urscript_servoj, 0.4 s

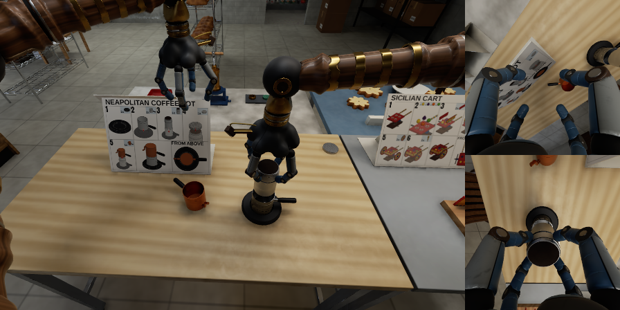R joints 39 109 -90 123 106 -79 126, 539 -77 208, 1 0 -100, 72 -69 1, 64, tips 0 -39 179, 42 0 178, 0 44 179, -42 0 178. L joints 38 108 -84 86 -72 97 -40, 740 181 332, 0 0 -100, 0 -100 0, 100, tips 0 60 179, 59 0 179, 0 -59 179, -59 0 179. Torso joints 292. Base. Camera 120 5 680, 71 4 -70, 5 -100 0
servoj([0.6820, 1.9096, -1.5782, 2.1391, 1.8446, -1.3853, 2.1912]) # right
rq_move(171) # right
set_thumb([0.000, -0.039, 0.179]) # right
set_index([0.042, 0.000, 0.178]) # right
set_middle([0.000, 0.044, 0.179]) # right
set_ring([-0.042, 0.000, 0.178]) # right
servoj([0.6574, 1.8908, -1.4658, 1.4934, -1.2606, 1.6938, -0.6986]) # left
rq_move(125) # left
set_thumb([0.000, 0.060, 0.179]) # left
set_index([0.059, 0.000, 0.179]) # left
set_middle([0.000, -0.059, 0.179]) # left
set_ring([-0.059, 0.000, 0.179]) # left
set_torso([0.292])
set_base([0.000, 0.000, 0.0000])

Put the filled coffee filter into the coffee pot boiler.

servoj([0.6826, 1.9020, -1.5851, 2.1421, 1.8356, -1.3795, 2.1925]) # right
rq_move(191) # right
set_thumb([0.000, -0.027, 0.173]) # right
set_index([0.025, 0.000, 0.172]) # right
set_middle([0.000, 0.025, 0.172]) # right
set_ring([-0.026, 0.000, 0.172]) # right
rq_move(124) # left
set_index([0.060, 0.000, 0.179]) # left
set_middle([0.000, -0.060, 0.179]) # left
set_ring([-0.060, 0.000, 0.179]) # left
set_base([0.000, 0.000, 0.0004])
